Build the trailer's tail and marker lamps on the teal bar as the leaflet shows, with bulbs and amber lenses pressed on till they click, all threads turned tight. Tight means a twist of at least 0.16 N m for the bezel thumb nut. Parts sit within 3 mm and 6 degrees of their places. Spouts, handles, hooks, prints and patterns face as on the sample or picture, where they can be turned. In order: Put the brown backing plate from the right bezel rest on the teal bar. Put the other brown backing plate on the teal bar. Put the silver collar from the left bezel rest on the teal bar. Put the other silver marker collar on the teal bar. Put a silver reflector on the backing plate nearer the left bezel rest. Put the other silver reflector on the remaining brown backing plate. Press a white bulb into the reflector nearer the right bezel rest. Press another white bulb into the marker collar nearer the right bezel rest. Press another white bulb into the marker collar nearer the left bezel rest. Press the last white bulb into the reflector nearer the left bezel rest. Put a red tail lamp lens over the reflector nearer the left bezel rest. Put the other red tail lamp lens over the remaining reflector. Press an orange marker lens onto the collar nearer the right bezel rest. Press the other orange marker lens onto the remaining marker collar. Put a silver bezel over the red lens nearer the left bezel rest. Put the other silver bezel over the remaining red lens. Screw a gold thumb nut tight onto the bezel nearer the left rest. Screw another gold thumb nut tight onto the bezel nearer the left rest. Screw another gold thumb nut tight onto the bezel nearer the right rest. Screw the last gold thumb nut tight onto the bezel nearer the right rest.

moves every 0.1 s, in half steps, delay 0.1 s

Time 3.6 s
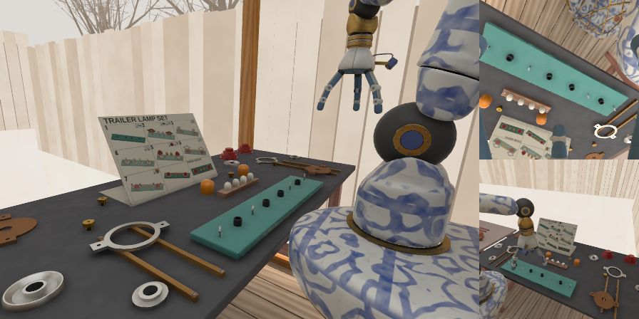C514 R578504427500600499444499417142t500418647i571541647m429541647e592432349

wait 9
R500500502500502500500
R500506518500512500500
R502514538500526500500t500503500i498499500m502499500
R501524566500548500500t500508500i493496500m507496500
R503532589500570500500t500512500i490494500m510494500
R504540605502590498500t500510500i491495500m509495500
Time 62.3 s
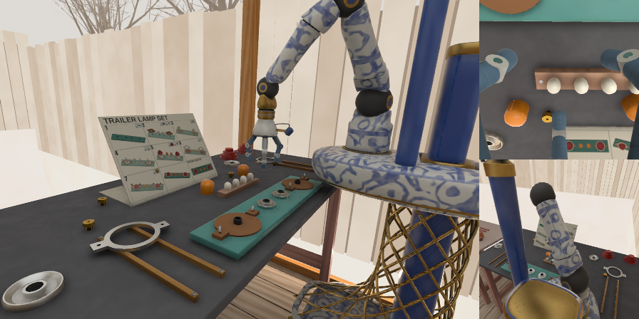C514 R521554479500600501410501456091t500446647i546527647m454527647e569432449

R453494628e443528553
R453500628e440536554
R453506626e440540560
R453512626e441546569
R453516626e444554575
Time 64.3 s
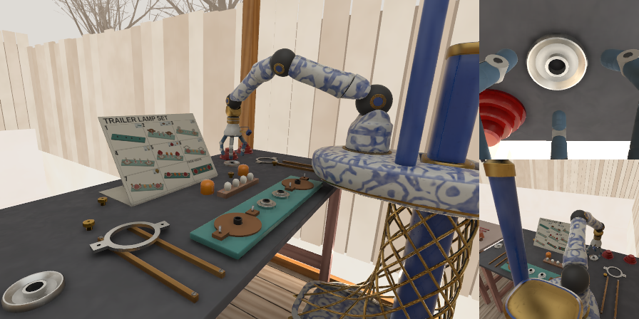C514 R494570553500600500410500456091t500446647i546527647m454527647e539470496

R502544500
R500530500
R500516502
hold
hold
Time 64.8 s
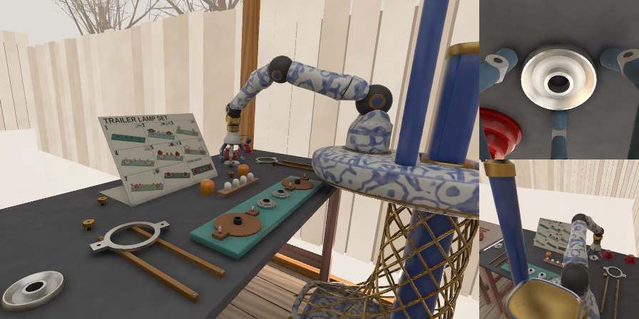C514 R494577553500600500410500456091t500446647i546527646m454527647e538474497

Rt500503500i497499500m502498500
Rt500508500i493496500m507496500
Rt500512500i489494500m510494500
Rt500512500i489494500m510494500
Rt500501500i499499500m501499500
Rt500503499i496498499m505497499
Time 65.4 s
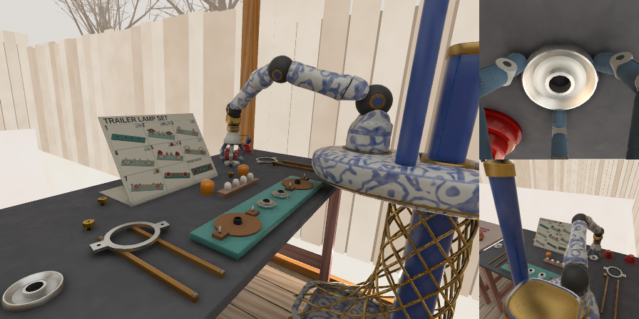C514 R494577553500600500410500456074t500456646i539523646m460524646e538474497

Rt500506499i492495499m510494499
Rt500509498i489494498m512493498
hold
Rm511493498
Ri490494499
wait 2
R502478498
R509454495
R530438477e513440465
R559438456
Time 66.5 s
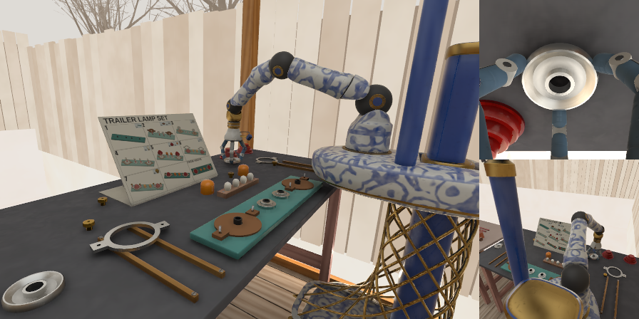C514 R497569552500600500410500456074t500456646i539523646m460523646e539467494

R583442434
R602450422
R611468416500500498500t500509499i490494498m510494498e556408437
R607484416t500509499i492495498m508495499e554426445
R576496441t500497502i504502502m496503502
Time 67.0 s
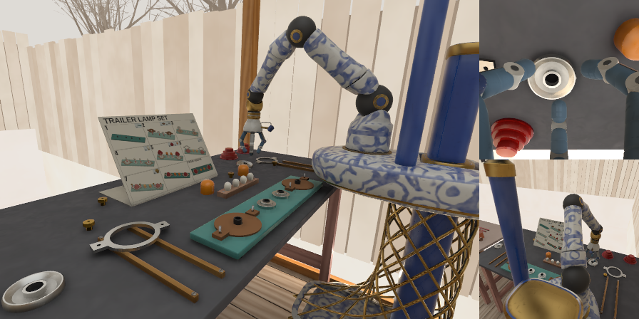C514 R522559532499600501410499456044t500469644i525515644m474515644e553442479

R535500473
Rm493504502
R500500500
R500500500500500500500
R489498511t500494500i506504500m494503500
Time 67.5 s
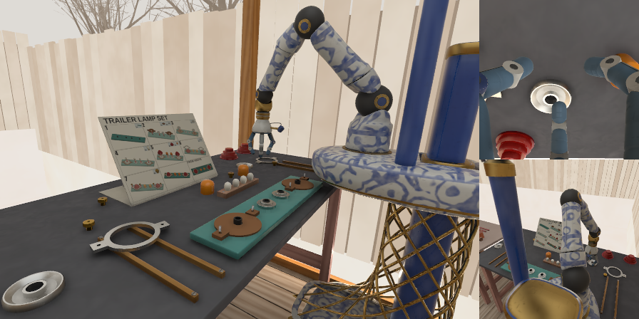C514 R526559528499600500410500456059t500462647i532518647m468519646e555439477

R473496526t500489500i511506500m490506500
R451502545t500485500i513508500m487508500
R434512562
R436518560
R451520547500500500500e467552529
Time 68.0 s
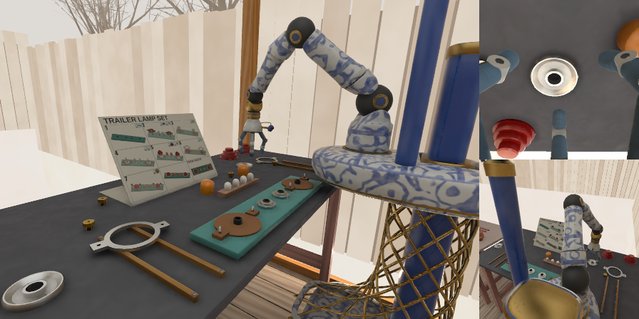C514 R514561540500600500410500456090t500446647i545526647m454527647e548449484

R471514525
R487508509
hold
hold
R502520502
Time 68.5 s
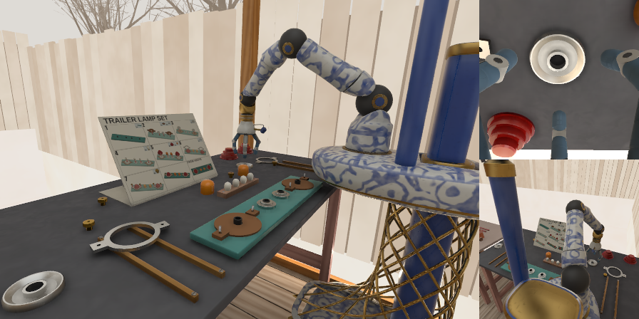C514 R510563544500600500410500456091t500446647i546527647m454527646e545453486

R500542502
R500554504
R500554502
R502544500
R502530500
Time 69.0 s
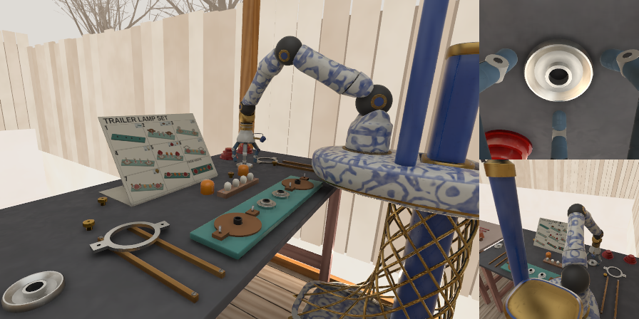C514 R510575544500600500410500456091t500446647i546527647m454527646e542460490

R500516500
R500504500
hold
R500502500t500503500i498499500m502498500
R500502500500500500500t500508500i493496500m507495500
Rt500512500i489494500m511494500
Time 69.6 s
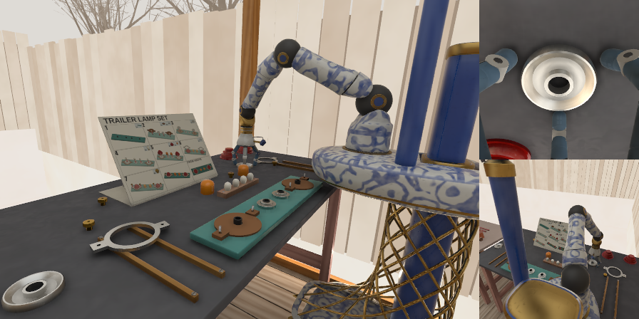C514 R510577544500600500410500456089t500448647i546526646m454526646e541461491

Rt500512500i489494500m511494500
Rt500501500i499499500m502499500
Rt500503499i496497499m505497499
Rt500506498i491495498m509494498
Rt500509498i489494498m511493498
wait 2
R502476498
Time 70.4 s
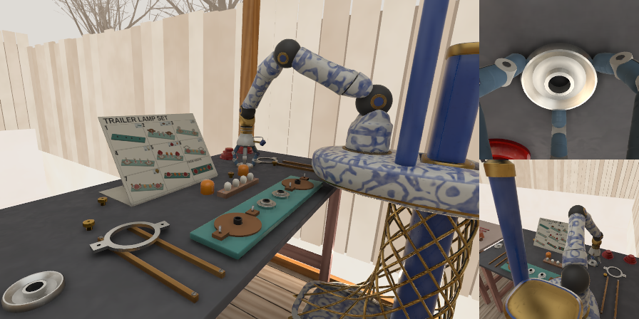C514 R510577544500600500410500456074t500455646i539523646m460523646e541461491

R509450495e512468479
R533434473e526442462
R557434449e543422452
R582444428e557412447
R594456419e563416448
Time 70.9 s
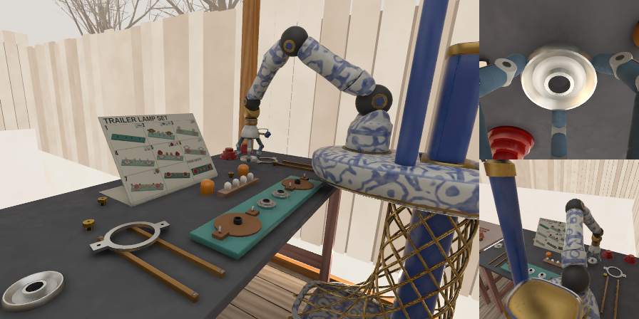C514 R518564537499600500410499456074t500455646i539523646m460523646e550445482

R581474430500500498500e554438459
R559490450e539462474
R531498473
R511500491
R502500498
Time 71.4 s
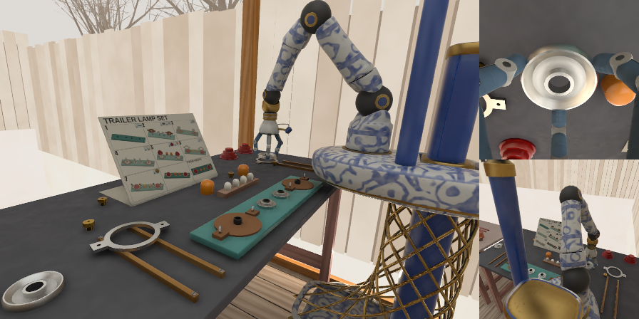C514 R534559523499600500410500456074t500455646i539523646m460523646e559435476

hold
hold
B499502500
B499505500
B498509500
